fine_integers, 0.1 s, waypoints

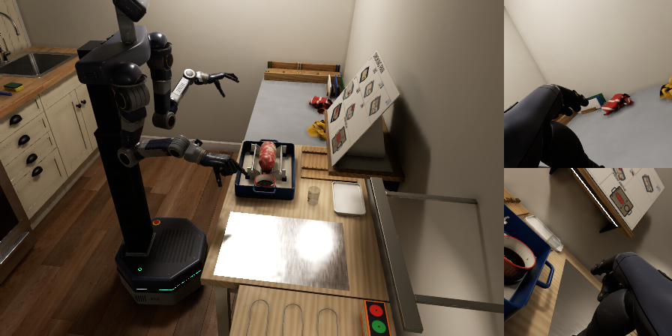R 456 -329 136, 49 -22 -84, 86 -4 52, 71, tips 15 -12 123, 16 106 124, 6 44 74, -10 40 66, -21 39 60. L 384 471 176, 68 8 -73, -67 -34 -66, 96, tips 15 9 124, 21 -103 125, 4 -104 125, -12 -104 122, -27 -102 104. Base. Camera 558 -1430 961, -2 82 -57, 100 3 1
45626,-32873,13604,19303,17417,3092,7150,1485,-1177,12308,1557,10551,12380,612,4395,7414,-982,3980,6594,-2106,3888,5992,38444,47094,17598,-21062,14325,-7588,9600,1476,927,12382,2119,-10303,12502,385,-10351,12539,-1249,-10352,12182,-2749,-10155,10381,0,0,0

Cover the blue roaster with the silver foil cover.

43684,-37860,12056,19162,16687,1521,7139,1485,-1202,12342,1551,10544,12382,610,4394,7403,-990,3986,6565,-2072,3884,6022,38429,47113,17584,-21068,14323,-7595,9600,1492,854,12386,2111,-10220,12549,393,-10294,12513,-1241,-10348,12188,-2756,-10174,10323,-45,47,5
